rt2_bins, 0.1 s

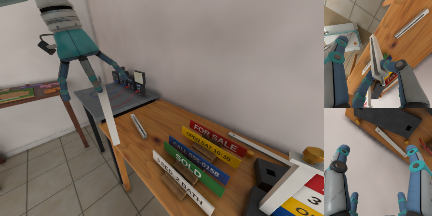R 409 -424 363, 43 -24 -87, 69 71 14, 126, tips 0 -73 123, 72 0 123, 0 72 123, -72 0 123. L 442 218 334, 11 -16 -98, 78 62 -1, 17, tips 0 15 123, 75 0 122, 0 -16 124, -75 0 122. Base. Head 7 30. Camera 166 11 439, 86 11 -50, 12 -99 0

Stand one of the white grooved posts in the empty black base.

0 129 128 128 128 128 128 0 128 128 128 128 128 128 128 128 128 128 128 128 128 128 128 128 128 128 250 128 128 128 128 128 128 128 128 128 128 128 128 134 129 124 128 128
